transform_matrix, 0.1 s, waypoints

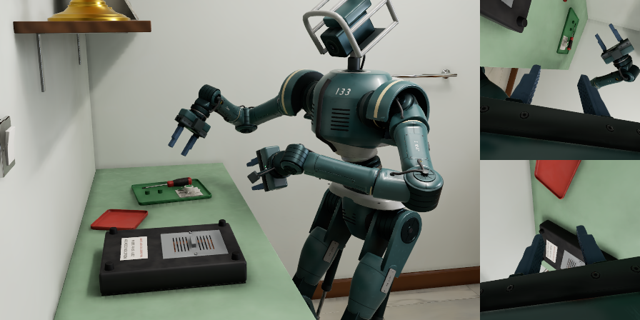R 463 -352 251, 61 6 -79, -79 -5 -61, 48. L 406 32 241, 0 -91 -42, -1 -42 91, 56. Base. Camera 1179 1267 659, -49 -83 -25, -86 51 -1
right matrix: 0.079 -0.788 0.611 0.463 -0.997 -0.052 0.062 -0.352 -0.017 -0.613 -0.790 0.251; gripper: 0.048
left matrix: 1.000 -0.012 0.001 0.406 -0.004 -0.421 -0.907 0.032 0.011 0.907 -0.421 0.241; gripper: 0.056
base: 0.000 0.000 0.000

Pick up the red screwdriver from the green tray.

right matrix: -0.012 -0.809 0.588 0.461 -0.999 0.039 0.033 -0.368 -0.049 -0.587 -0.808 0.242
left matrix: 1.000 -0.008 0.003 0.407 -0.001 -0.418 -0.909 0.031 0.009 0.909 -0.418 0.240
base: 0.000 0.000 0.001
